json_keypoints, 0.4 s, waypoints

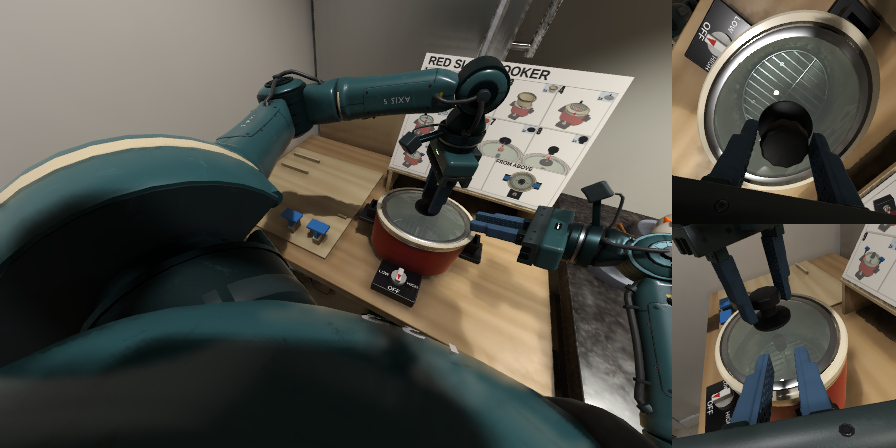R 484 104 178, -12 93 -34, 99 13 0, 20. L 458 201 188, 0 0 -100, 69 73 0, 47. Base. Head 50 49. Camera 79 60 504, 42 51 -75, 77 -64 0
{"right": {"points": [498.6, -7.7, 218.8, 463.7, 101.5, 178.0, 503.7, 106.8, 177.9]}, "left": {"points": [458.2, 200.8, 307.9, 481.1, 224.9, 187.9, 435.6, 176.4, 187.9]}, "base": [0.0, 0.0, 0.000], "head": [0.876, 0.848]}

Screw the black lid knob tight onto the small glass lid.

{"right": {"points": [498.6, -7.7, 219.0, 463.6, 101.5, 178.2, 503.7, 106.8, 178.1]}, "left": {"points": [458.8, 201.4, 310.6, 482.3, 226.2, 190.7, 435.7, 176.7, 190.6]}, "base": [0.0, -0.1, 0.000]}
